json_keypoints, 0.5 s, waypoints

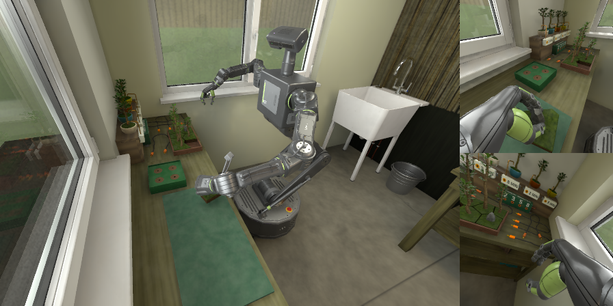R 326 -445 137, 7 13 -99, 96 -29 3, 35, tips 15 22 124, 24 72 125, 6 72 126, -10 40 66, -21 39 59. L 538 324 90, -33 -46 -82, -82 57 1, 19, tips 15 -28 124, 24 -61 125, 6 -65 125, -10 -40 58, -21 -40 53. Base. Camera 704 939 707, -31 -76 -58, -93 36 3
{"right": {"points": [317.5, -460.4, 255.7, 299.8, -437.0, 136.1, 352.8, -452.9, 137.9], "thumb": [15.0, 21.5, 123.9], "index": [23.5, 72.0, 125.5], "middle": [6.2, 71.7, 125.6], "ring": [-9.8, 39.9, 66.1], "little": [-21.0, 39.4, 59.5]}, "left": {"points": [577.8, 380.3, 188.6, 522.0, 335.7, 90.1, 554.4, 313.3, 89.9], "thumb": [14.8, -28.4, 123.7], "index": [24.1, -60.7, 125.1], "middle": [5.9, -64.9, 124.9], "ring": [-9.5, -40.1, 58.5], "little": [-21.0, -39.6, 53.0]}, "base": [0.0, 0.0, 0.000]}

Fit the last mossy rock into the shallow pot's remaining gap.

{"right": {"points": [317.6, -460.4, 255.6, 300.1, -437.0, 136.0, 352.9, -452.8, 137.9], "thumb": [14.9, 21.3, 123.9], "index": [22.8, 72.2, 125.5], "middle": [6.0, 70.9, 124.7], "ring": [-9.9, 40.1, 65.4], "little": [-21.3, 39.1, 58.9]}, "left": {"points": [577.9, 380.1, 196.5, 529.1, 331.3, 97.5, 549.5, 317.4, 97.4], "thumb": [17.9, -54.3, 114.3], "index": [21.6, -47.1, 120.2], "middle": [5.4, -51.7, 119.7], "ring": [-10.5, -41.8, 56.2], "little": [-20.9, -40.7, 51.2]}, "base": [0.1, 0.2, 0.000]}
